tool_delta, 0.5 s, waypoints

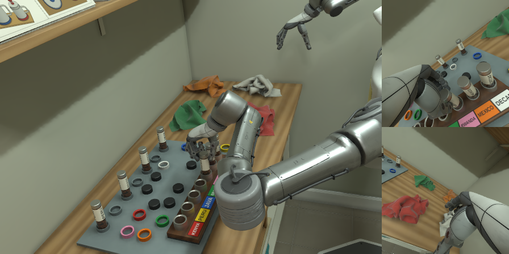R 379 501 1492, 0 100 0, -87 0 49, 104, tips 9 -10 133, 25 112 135, 7 113 135, -11 113 131. L -37 676 997, 0 100 0, 93 0 -37, 27, tips 15 -28 133, 26 -72 136, 6 -71 135, -11 -46 60. Base. Camera 1602, -6 49 87, 99 12 0

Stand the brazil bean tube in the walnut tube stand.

R500500500 L465477447500500500518t498508500i500491500m500490500r500503510 B500500500
